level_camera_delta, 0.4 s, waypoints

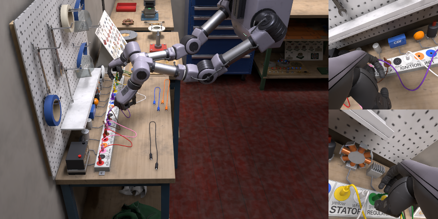R -271 932 1692, -3 100 7, -93 -6 36, 25, tips 15 27 124, 22 67 125, 5 66 125, -11 40 66, -27 37 59. L -175 902 1353, 13 96 24, 93 -20 31, 11, tips 15 -28 108, 22 -64 109, 5 -43 75, -11 -40 66, -27 -37 60. Base. Camera 1000, 0 56 83, 100 0 0

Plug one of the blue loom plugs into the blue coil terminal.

R510460480486487490498t500501500i500499500m500499500r500500499l500500500 L506512462474506505500t500501500i500500500m500500499r500500500l500499500 B500500500
